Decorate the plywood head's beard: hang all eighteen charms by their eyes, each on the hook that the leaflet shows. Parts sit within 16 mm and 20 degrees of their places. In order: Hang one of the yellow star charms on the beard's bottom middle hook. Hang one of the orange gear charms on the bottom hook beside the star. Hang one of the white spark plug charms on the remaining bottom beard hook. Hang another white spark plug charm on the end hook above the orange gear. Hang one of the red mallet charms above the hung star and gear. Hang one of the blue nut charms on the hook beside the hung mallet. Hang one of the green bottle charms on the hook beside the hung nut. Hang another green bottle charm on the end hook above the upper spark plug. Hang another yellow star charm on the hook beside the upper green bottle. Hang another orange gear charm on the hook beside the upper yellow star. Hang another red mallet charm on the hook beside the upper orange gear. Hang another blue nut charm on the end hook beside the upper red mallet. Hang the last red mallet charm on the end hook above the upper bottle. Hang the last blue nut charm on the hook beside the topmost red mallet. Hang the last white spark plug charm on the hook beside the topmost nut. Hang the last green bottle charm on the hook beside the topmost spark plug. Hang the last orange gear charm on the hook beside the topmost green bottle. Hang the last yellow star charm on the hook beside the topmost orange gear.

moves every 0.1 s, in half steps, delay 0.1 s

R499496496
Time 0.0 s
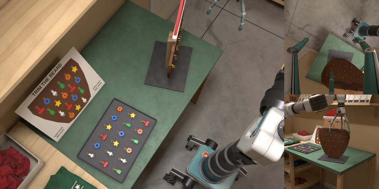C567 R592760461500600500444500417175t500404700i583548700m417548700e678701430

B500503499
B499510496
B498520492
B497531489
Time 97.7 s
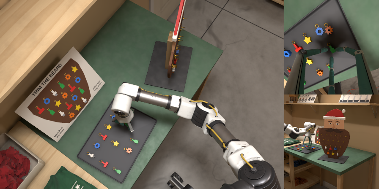C567 R468842349500600500600500499033t500477699i520511699m480511700e556777338

R500526500t500502500i498499500m503499500
R499520499t500504500i496498500m505497500
R500514497
Rt500504500i497498500m505497500
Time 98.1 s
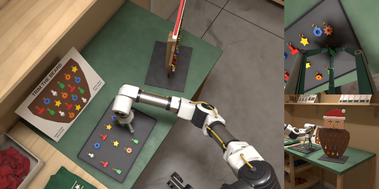C567 R468847349500600500600500499027t500480699i517510699m483510700e556778338

Rt500504500i497498500m505497500
Rt500504500i497498500
Rt500504500i500501500m501500500
Rt500504500
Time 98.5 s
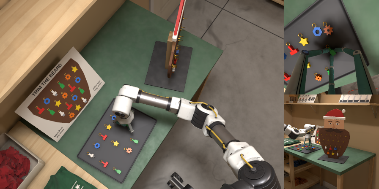C567 R468847349500600500600500499019t500485699i516509700m487507700e556778338

Rt500504500
Rt500504500
Rt500504500
Rt500501500i499499500m502499500
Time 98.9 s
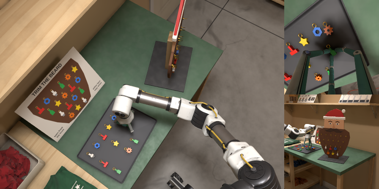C567 R468847349500600500600500499018t500489699i517510699m487508700e556778338

Rt500503498i493495497m508496497
Rt500507497i487492496m513493495
Rt500508497i487492496
Ri488493496m508498497
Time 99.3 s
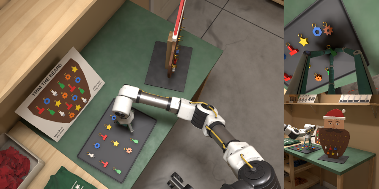C567 R468847349500600500600500499012t500492698i516509699m491503698e556778338

R500498497m506502499
R500494497
R500486497i488492496m507502499
R500476497t500505498i488491496
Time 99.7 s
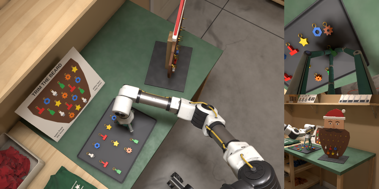C567 R468847349500600500600500499011t500493698i516510699m491503698e557778338

R501468499
R510462496498498504500
R521458497497496508500m508502498
R541458495492494515500
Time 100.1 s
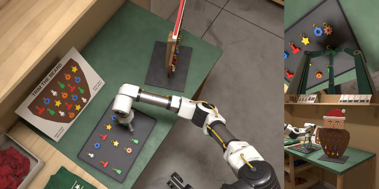C567 R468842349499600499600501500011t500493698i517510699m492504698e559777340

R564460496489494524500
R592466494487492531500
R616468494490490536500t501503499i486491495m507501498e687514495
R633476495492488539500e708504481
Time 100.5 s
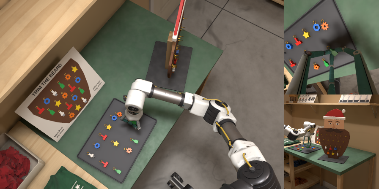C567 R482835348482598492598519504011t500493698i517509700m492505698e583779341

R642480498495488537500
R641488507499490531500t501503499m506502499
R639494517500494524500
R633500530501496518500
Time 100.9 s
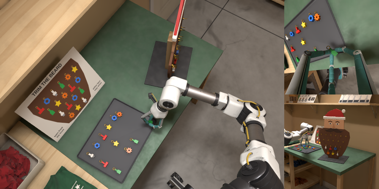C567 R502833349465593490593536509011t500493698i517509700m492505698e618774337

R627502544502500514500
R619502562502502511500t501503499i485492494
R610502576502504509500e589426476
R599498591504506507500e566438480
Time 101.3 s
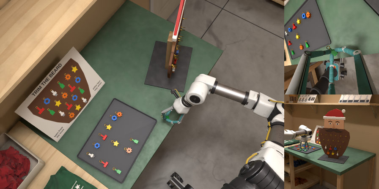C567 R524833358457590490589544510011t500493698i517509699m492505698e639760332

R587494602505508509500
R576488610504510513500
R565486616504510516500
R558482620503512521500
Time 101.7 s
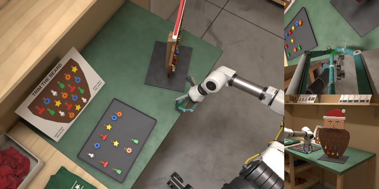C567 R539832379449586494586551506011t500493698i517509699m492505698e646753330

R552480623503514524500
R548478624504514529500
R545476624508514530500
R539476624513514532500
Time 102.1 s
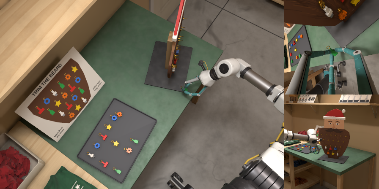C567 R546829399438578499578562501011t500493698i517509699m492505698e644759328

R537476623517514531500
R531476623520514528500
R525474623526514525500
R517472623529514523500
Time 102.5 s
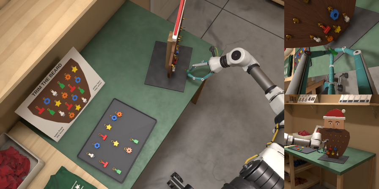C567 R552824422425565511566575502011t500493698i517509699m492505698e636767330

R510470621530516521500
R500470610527516518500
R494474595525516515500
R491478570521514511500
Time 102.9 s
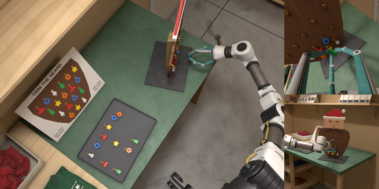C567 R553819444419552527556582509011t500493698i517509699m492505698e624771335

R491484549515510508500
R493488528510508505500
R495492513
hold
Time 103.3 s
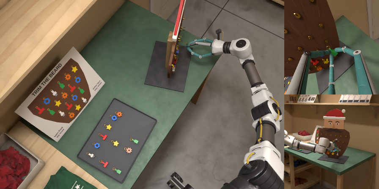C567 R551817453418546536553584513011t500493698i517509699m492505698e619772337

R501494499503502500500
hold
hold
hold
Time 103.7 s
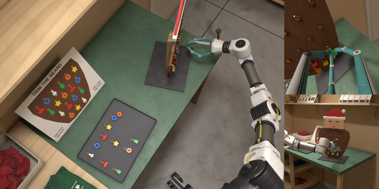C567 R551816454419545537553584514011t500493698i517509699m492505698e619773337

hold
hold
R499494493t501503499i485493494
hold
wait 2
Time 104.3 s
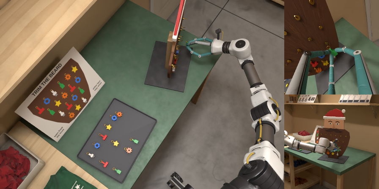C567 R551816454419545537553584514011t500493698i517510699m492505698e619773337

hold
R499494496
R494494497
R492494500
R487496501
R486496502
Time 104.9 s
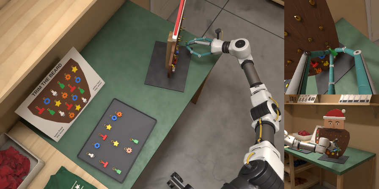C567 R550816454419545537553584514011t500493698i517510699m492505698e618772338

R487496501
R487496501500500500500
R486498499
R486500499
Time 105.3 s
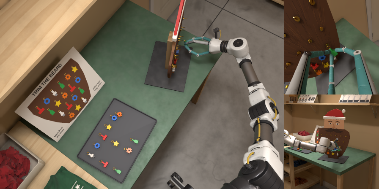C567 R548816455419545537552584514011t500493698i517510699m492505698e616772339

R486500499
R487500498
R487502498
R487502498
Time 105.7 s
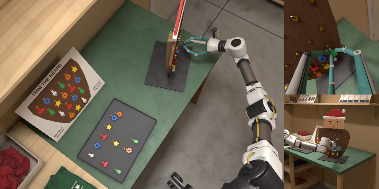C567 R545817456419545537552584514011t500493698i517510699m492505698e614772339

R487502498
R487500498
R490498498
R493498495t500501500i493496498m503501499
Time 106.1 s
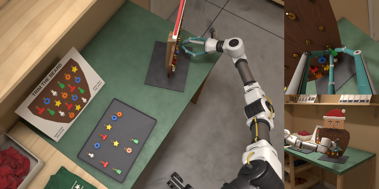C567 R543818456419545537552584514011t500493698i517510699m492505698e612773340

Rt500501500i500500501m500500501
Rt500499500i501500500m499501500
Rt500498500i501501500m499501500
R499494496t500497500i501501499m498502500
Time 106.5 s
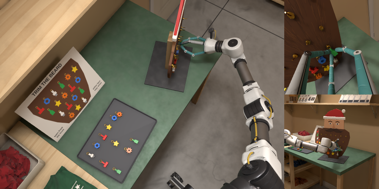C567 R543818456419545537553584514014t500492698i519511700m491505698e612773340

Rt500497500i502501499m497502500
Rt500489501i506503500m492505501
Rt500489501i505502500m492505500
Rt500491501i502501501m494503501
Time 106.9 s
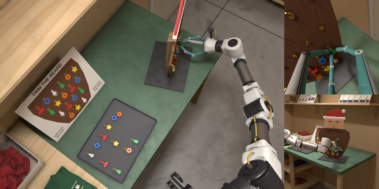C567 R543818457419545537553584514027t500483699i523513699m485509699e612773340

Ri499499500m497501500
R502496493i497498500
R503494492t500499500i496498500
R505492487
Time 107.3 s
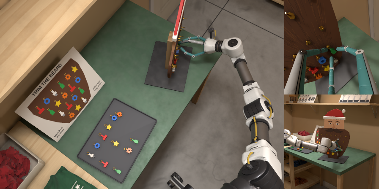C567 R543818456419545537553584514034t500478699i522513699m481511699e612773340

R508490488
R508490488
hold
hold
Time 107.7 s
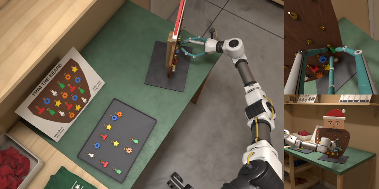C567 R544817455419545537553584514032t500477699i520512700m481511699e615773339

hold
hold
R506492492
R515488489
R523482484
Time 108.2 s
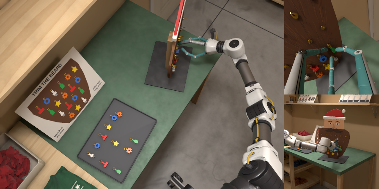C567 R544817455419545537553584514032t500477699i520512700m481511699e616773338

R531480480
R533480468496498498500
R533484456492496497500e536492486
R529490436485492492500e545486484
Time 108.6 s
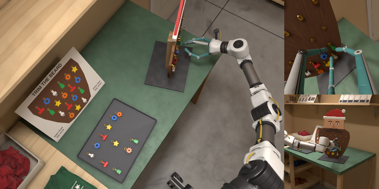C567 R550814451419546536553584513032t500477699i520512700m481511699e623772335

R521498419478488488500e550478484
R508506398473486482500e557470483
R497512384470484479500
R486516375467484476500
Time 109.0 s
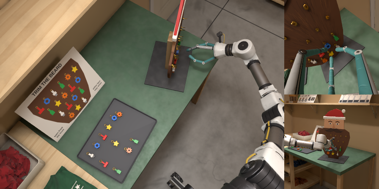C567 R553815437421556524559581506032t500477699i520512700m481511699e634768331

R479518373467486476500
R473518373469488474500
R469518371471488475500
R466516371474488472500
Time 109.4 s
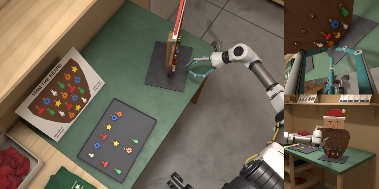C567 R550820415429570507570571496032t500477699i520512700m481511699e643759329

R465516372477490472500
R465518372479492474500
R464518371480494475500
R461516374481494476500
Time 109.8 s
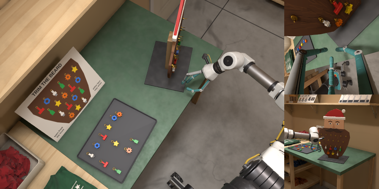C567 R545824392442581493581558492032t500477699i520512700m481511699e646751330

R456516375483496478500
R448516377485496481500
R441514378487496482500e476530509
R428510385488496484500e461550511
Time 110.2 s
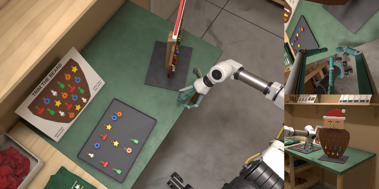C567 R538828370453587484588546489032t500477699i520512700m481511699e644751332

R419508393489496485500e446562514
R406506402492496485500e427572518
R397504410495494486500
R388504418499494484500
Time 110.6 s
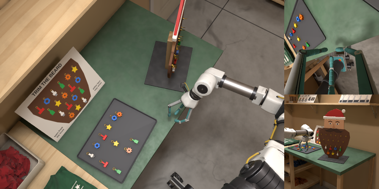C567 R524830352461590478592537488032t500477699i520512700m481511699e632763335

R383504425504496480500
R377506430508496476500
R376510435511496474500
R374514436516498470500
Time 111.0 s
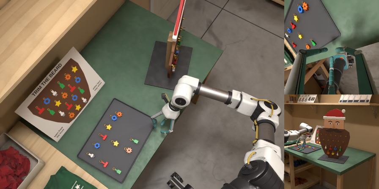C567 R505832339473594479596526492032t500477699i520512700m481511699e607775340

R378518438521500467500
R391522442524500470500
R406524450525500474500e351516487
R432522461522500480500
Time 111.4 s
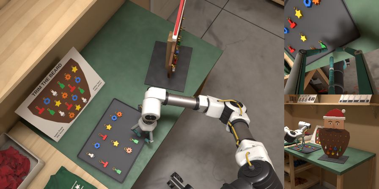C567 R484837329493599492600507494032t500477699i520512700m481511699e577780341

R455518471516500485500
R477512483
R489506491506500497500
R497502494
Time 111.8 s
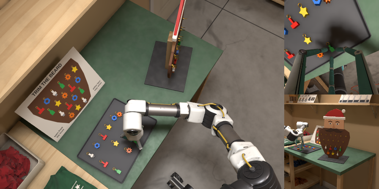C567 R478840326500600499600500494032t500477699i520512700m481511699e566780338

hold
R497498497
hold
hold
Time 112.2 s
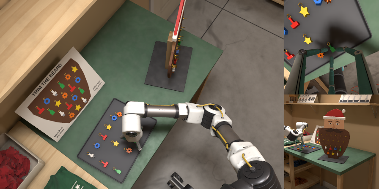C567 R478840326500600500600500494032t500477699i520512700m481511699e566781338

R500498497
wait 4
R500500500
hold
hold
hold
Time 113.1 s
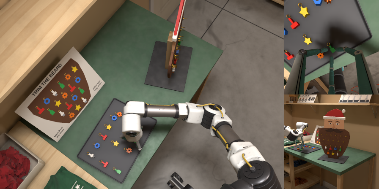C567 R478840326500600500600500495032t500477699i520512700m481511699e566781338

R500500497501496499500
R500506500501492499500
R499516501501488499500
R500526503500488500500
R501528501500490500500
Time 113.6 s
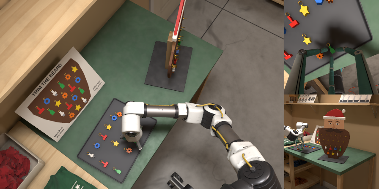C567 R478843327500600500600500500032t500477699i520512700m481511699e566780338

R501528499t500502500i498498500m502499500
R500520497500498500500t500504500i496497500m504498500
R500514497t500504500i496497500
Rt500504500i495498500m504498500
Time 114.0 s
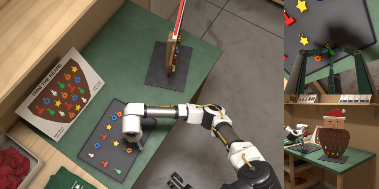C567 R478847327500600500600500502024t500481699i516509700m484509699e566781338

R500502497t500504500i495498500m504498500
Rt500504500i495498500
Rt500504500i499500500m499501500
Rt500499500i498499499m501500500
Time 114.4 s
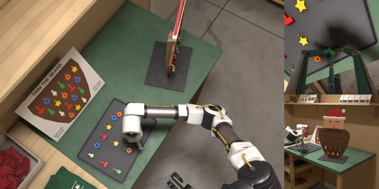C567 R478847327500600500600500502020t500485699i515508700m485508700e567781338

Rt500503499i493496498m507496498
Rt500507497i487493495m513493495
Rt500510497i486492495m513493495
Rt500509497
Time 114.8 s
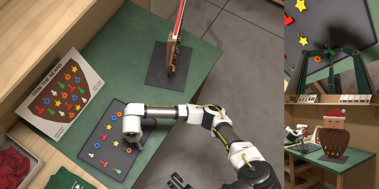C567 R478847327500600500600500502014t500487698i514508699m489502697e566781338

Rm508501498
Ri487491495m508503499
Rt500506498m508504499
R500496497
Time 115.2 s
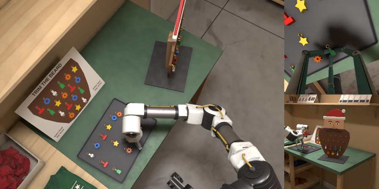C567 R478847327500600500600500502014t500488698i514509699m489503698e566781338

R500492497i488489495m509503498
R499482499
R499472499
R503466500499500501500m508503499
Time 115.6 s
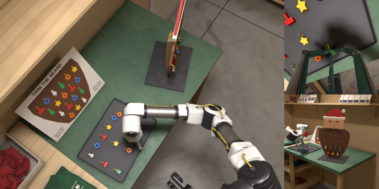C567 R478845327500600500600500502014t500488698i516508700m491505698e566781338

R508464500494500503500
R520464504488500508500
R532466509481498515500t501504499i484491494
R546468515476496522500
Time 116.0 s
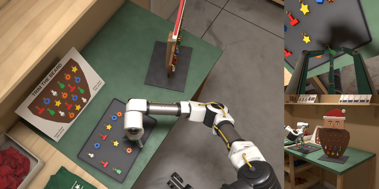C567 R481839328496600494600504502014t500488698i516507700m491505698e572779340

R560470518472494528500e622502503
R571468522471494534500t501504499m506503499e643498494
R581466526473494538500e659490488
R590464534478496541500e672476481
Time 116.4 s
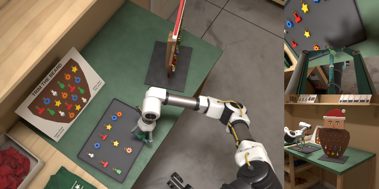C567 R493833331475594475596526504014t500488698i516508700m491506698e594779340

R598462543484496545500e678464473
R605458553489500545500e676448464
R607458565495502542500e666434460
R604458576501504537500e646426459
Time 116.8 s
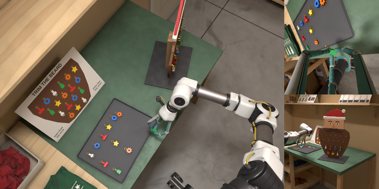C567 R509826341452583470586550502014t500488698i516508700m491506698e625771335

R598460587506506533500e622424462
R592462595509508527500e599430464
R587464599510508526500e578446464
R586468600512506525500
